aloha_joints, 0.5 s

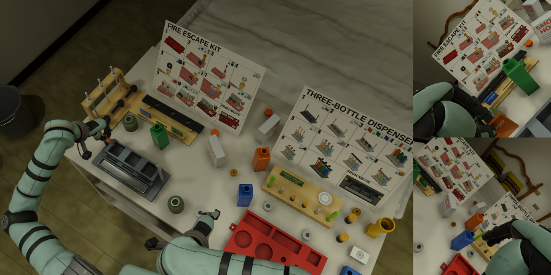R joints 144 40 -73 118 -119 115 -108, 339 48 335, 0 0 -100, 100 0 0, 81, tips 13 -10 103, 18 89 104, 3 90 105. L joints 9 70 36 108 104 -101 37, 460 502 189, 7 0 -100, -100 3 -7, 0, tips 13 -33 104, 18 -45 105, 3 -45 105. Torso joints 168. Base. Camera 198 -52 1192, 39 24 -89, 53 -85 0
[0.152, 1.226, 0.625, 1.886, 1.811, -1.759, 0.651, 0.00, 0.013, -0.033, 0.104, 0.018, -0.045, 0.105, 0.003, -0.045, 0.105, 2.510, 0.692, -1.270, 2.053, -2.069, 2.008, -1.887, 1.00, 0.013, -0.010, 0.103, 0.018, 0.089, 0.104, 0.003, 0.090, 0.105, 0.168, 0.000, 0.000, 0.000]

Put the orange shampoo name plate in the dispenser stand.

[0.061, 0.982, 0.620, 1.936, 1.615, -1.678, 0.486, 0.00, 0.014, -0.043, 0.100, 0.017, -0.039, 0.103, 0.004, -0.042, 0.103, 2.509, 0.691, -1.272, 2.054, -2.070, 2.007, -1.886, 1.00, 0.013, -0.010, 0.103, 0.018, 0.089, 0.104, 0.003, 0.090, 0.105, 0.169, 0.000, 0.000, 0.000]
